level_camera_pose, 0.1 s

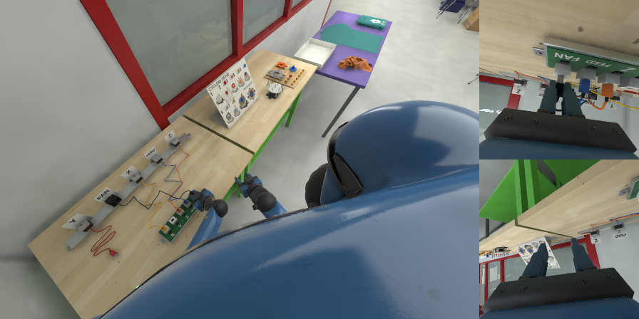R 11 723 327, -40 57 72, -88 0 -48, 46. L -239 803 267, -69 56 45, -54 1 -84, 16. Base. Camera 867, 0 86 51, 100 0 0
R503681332460557572412500452046 L440701317431556545446501416016 B500500500

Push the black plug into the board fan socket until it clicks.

L440702317431557545446501416000
